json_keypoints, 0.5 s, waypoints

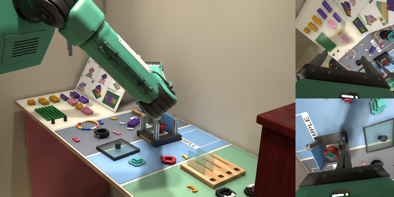R 605 -177 91, 0 1 -100, -93 37 1, 2. L 659 241 291, 0 0 -100, 29 -96 1, 110. Base. Camera -616 -992 709, 78 53 -34, 57 -82 2
{"right": {"points": [605.4, -177.4, 210.7, 615.1, -180.8, 90.7, 594.9, -172.6, 90.8]}, "left": {"points": [659.0, 242.0, 410.5, 678.6, 179.4, 290.9, 640.4, 303.6, 290.2]}, "base": [0.0, 0.0, 0.000]}

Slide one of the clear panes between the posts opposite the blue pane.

{"right": {"points": [604.6, -177.5, 196.6, 613.4, -181.0, 76.6, 594.8, -173.5, 76.7]}, "base": [0.1, 0.1, 0.000]}
